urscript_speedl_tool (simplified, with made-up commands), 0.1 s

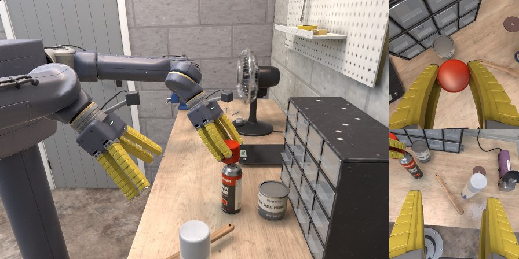R -99 301 489, 67 74 -4, -5 0 -100, 110. L 88 358 689, 53 79 -30, -50 0 -86, 54. Camera 553, -1 39 92, 100 3 0

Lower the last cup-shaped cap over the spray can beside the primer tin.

right: speedl(in_tool([0.000, 0.000, 0.000, 0.00, 0.00, 0.00]), a=5)
right: rq_move(1)
left: speedl(in_tool([-0.035, 0.001, 0.076, 0.00, 0.00, 0.00]), a=5)
left: rq_move(166)
